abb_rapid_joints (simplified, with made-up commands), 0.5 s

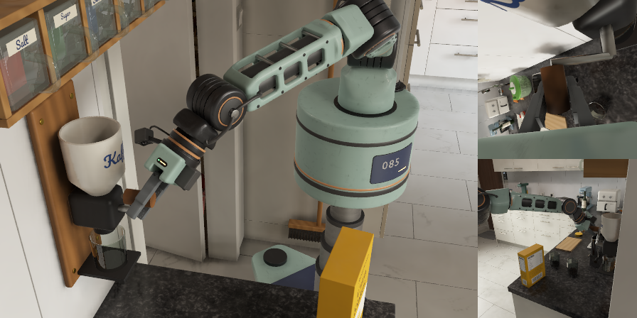R joints 43 62 -50 56 -139 -32 -117, 355 -812 1243, 5 -72 -69, -56 56 -62, 26. Torso joints 315. Camera 1054 -1034 1786, -73 44 -52, 52 85 -1
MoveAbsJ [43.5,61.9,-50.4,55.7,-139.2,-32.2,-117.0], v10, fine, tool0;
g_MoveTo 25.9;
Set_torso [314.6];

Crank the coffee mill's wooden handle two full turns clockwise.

MoveAbsJ [38.8,48.3,-47.6,81.1,-139.5,-23.5,-129.9], v300, fine, tool0;
g_MoveTo 15.6;
